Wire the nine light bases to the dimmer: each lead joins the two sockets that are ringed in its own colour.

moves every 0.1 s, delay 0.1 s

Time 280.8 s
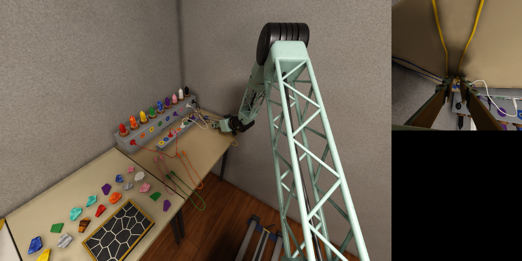C540 R534687495462558572412500453022e562529390 E498540

R500500500500500500478
hold
hold
hold
hold
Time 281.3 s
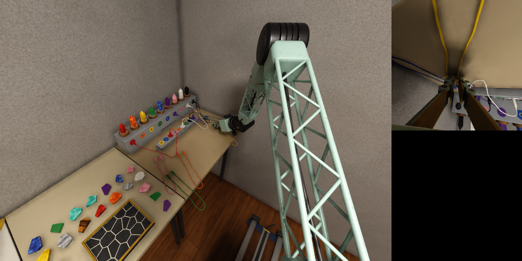C540 R534687495462558572412500453011e562529390 E498540

hold
R500497499
R501491498
R503480495
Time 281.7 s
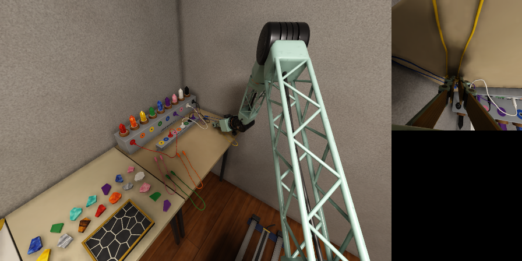C540 R534687495462558572412500453010e562528390 E498540

R504467493
R503457493502498498500
R500454495504494494500
R494459495507488490500
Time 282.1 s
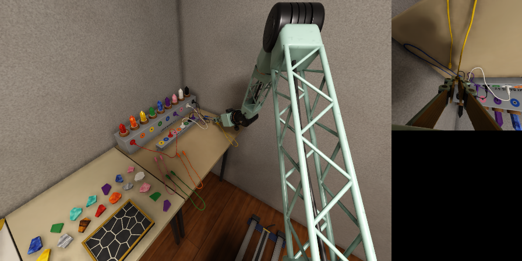C540 R535671492462557573413504451010e563517384 E498540

R485469491509482485500
R477481487511478482500
R472489484512476481500
R470494483512474480500
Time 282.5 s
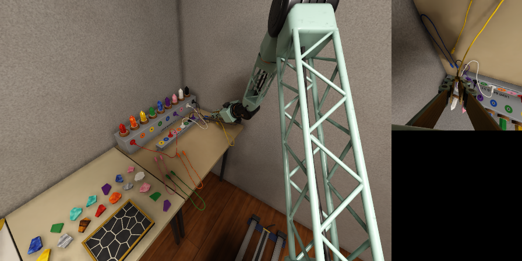C540 R528659488456557570433532433010e561506376 E498540

R469498483512472479500
R470499483512472479500
R470500483512472480500
R469500483512472481500
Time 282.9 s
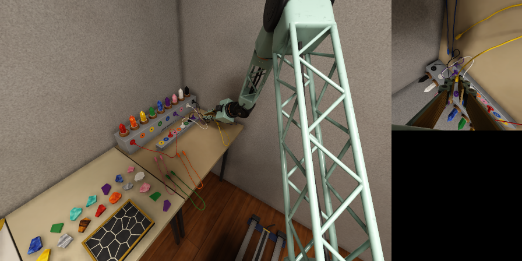C540 R514657480448559562479561424010e556503374 E498540

R470500483513471482500
R470500483514471482500
R470500484514471483500
R470500484515471483500
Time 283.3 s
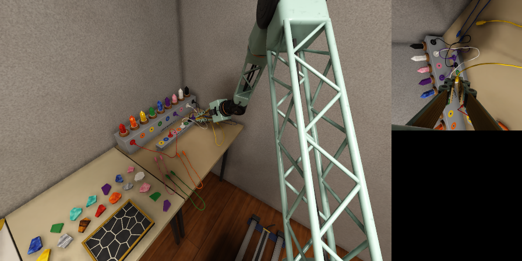C540 R501657473442563551529575441010e551501372 E498540

R471499484515471484500
R470499484515471485500
R470500484516471485500
R470499484516471486500
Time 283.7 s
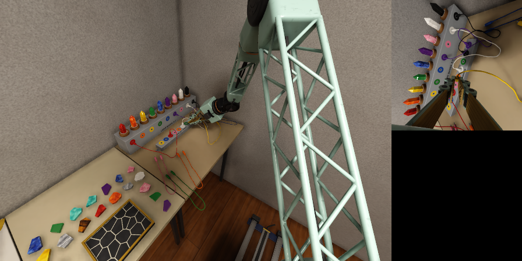C540 R490657466438567542563574475010e544499371 E498540

R471499484516471487500
R471500484516470487500
R471500484517470488500
R471500484517470488500
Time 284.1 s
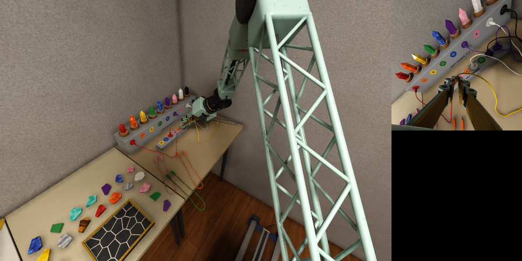C540 R475657458437571530577555532010e537498369 E498540

R471499484517470489500
R470499484516470489500
R471499485516470490500
R471500484516470491500
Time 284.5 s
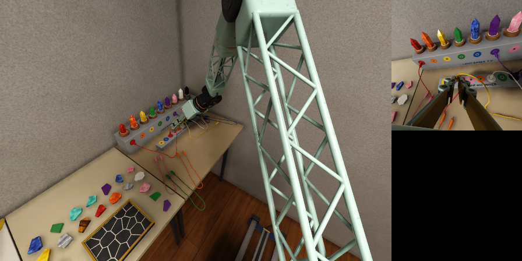C540 R462657451438576520559528576010e528497367 E498540

R469503483516469491500
R469509484513472492500
R471517485509477494500
R478525488505484497500
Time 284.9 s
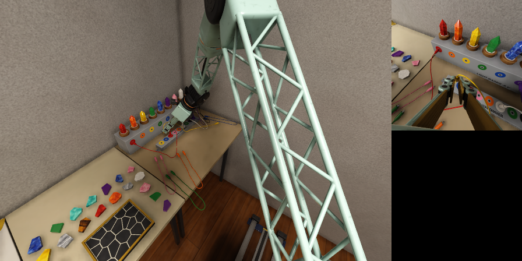C540 R451658445441580512526505596010e518497366 E498540

R488531493502492499500
R496527498
R499518500
R500509499500500500500
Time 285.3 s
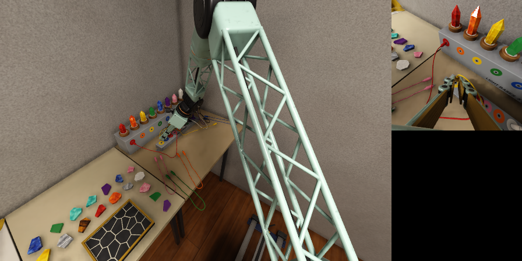C540 R444671441442581506511500599010e512505370 E498540

R500504499
R500502500
hold
hold
R501503500
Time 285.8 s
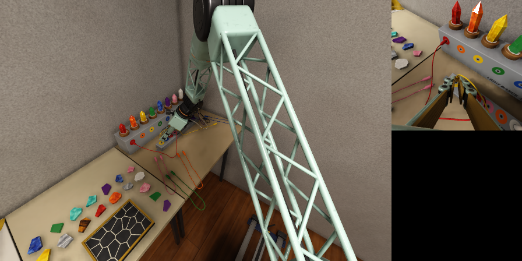C540 R444673442442582506511500599010e512507372 E498540

R501506500
R501507500
R500506500
R500506500
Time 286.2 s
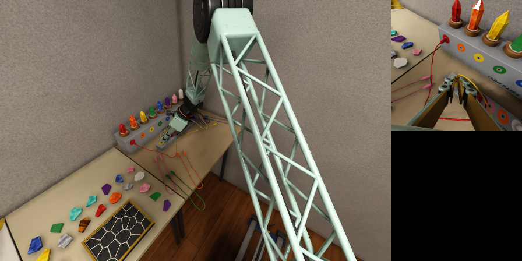C540 R444675441442582506510500599010e512508373 E498540

R500508500500500499500
R500510500
R500511500
R500513500
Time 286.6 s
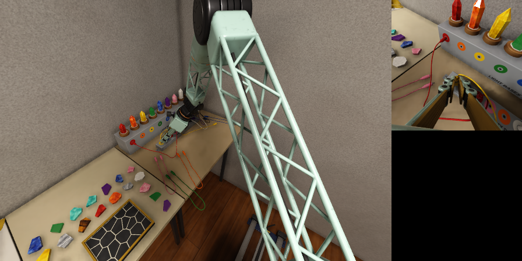C540 R444676442442581506510500599011e512510374 E498540

R500515500
hold
R500512500
hold
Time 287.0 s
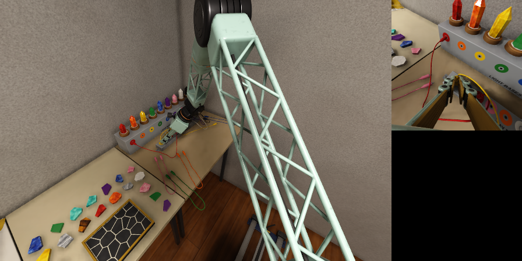C540 R444678442440580507510499599011e512511375 E498540

hold
R500507500
R500502500499500497511
hold
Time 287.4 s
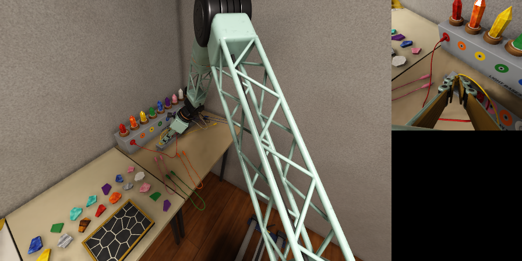C540 R444678442441580506510500599011e512511375 E498540

R500501500
R500501500
R501499500
R503495500
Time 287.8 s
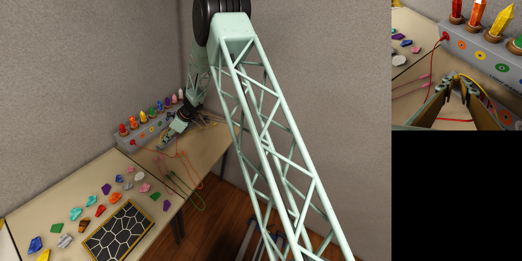C540 R444678441443582505510500600022e511510374 E498540

R506488499
R510476498501501500500
R513467498501502500500
R511465500499503501500
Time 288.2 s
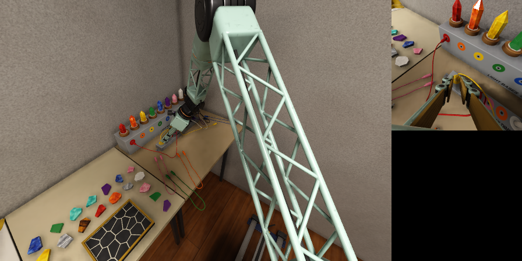C540 R447672441443582507511500599022e514506371 E498540

R510470504496505501500
R516478511493510500500
R525484517490515500500
R533491524486520500500
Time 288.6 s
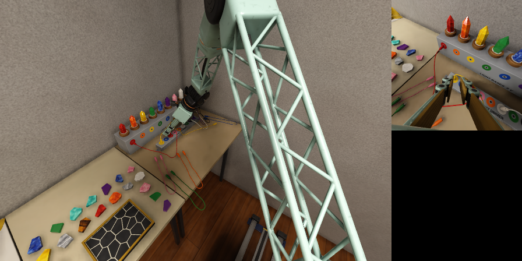C540 R453659443443582509521504598022e519497366 E498540

R538495527483523499500
R539497527483524498500
R539500528484525497500
R538501527484525496500
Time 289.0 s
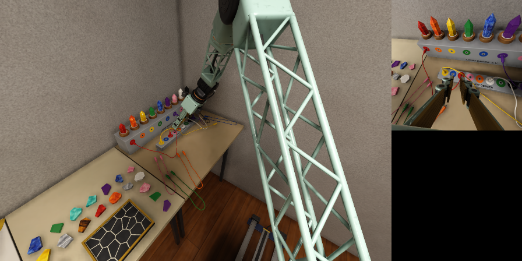C540 R469656454447584507551525582022e528498368 E498540

R537500527485525495500
R537499527486525494500
R536499527487525493500
R536501528488526492500
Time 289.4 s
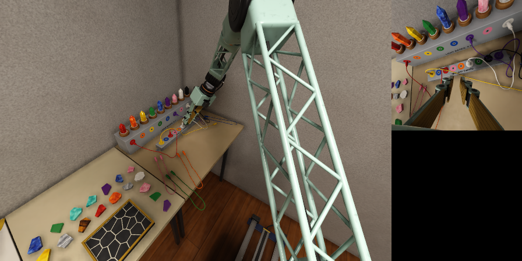C540 R485655466455589505579537549022e534503373 E498540

R536500527489527492500
R536500526491528491500
R536500527492528490500
R536499527493529489500
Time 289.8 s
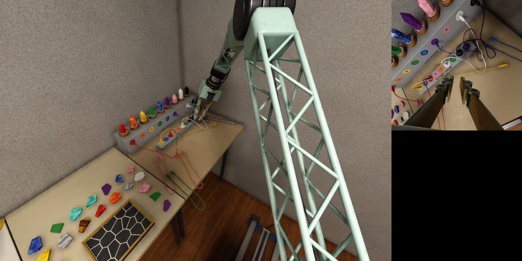C540 R502655478467594504594533507022e538509378 E498540

R536500527494530489500
R534500526496530489500
R533500526498530488500
R533502526499530488500
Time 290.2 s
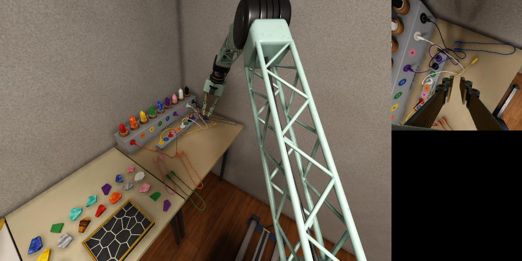C540 R516655488481598504592520467022e540515383 E498540

R533504526500531488500
R533509525502528489500
R529515523503523490500
R521522516502516493500
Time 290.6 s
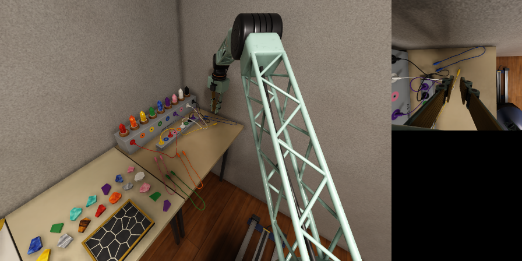C540 R533656501501600506567504425022e540524388 E498540

R511527510501509495500
R503523504
R499516501500500498500
R498507499
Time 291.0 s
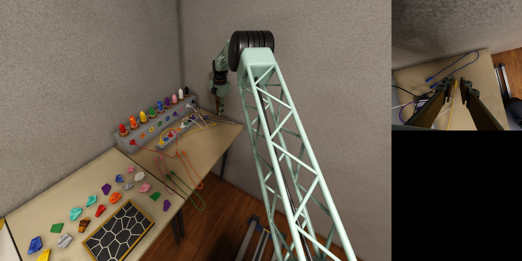C540 R540665506508600505553500415022e540535393 E498540

R498503500
R499501500501500500500
hold
hold
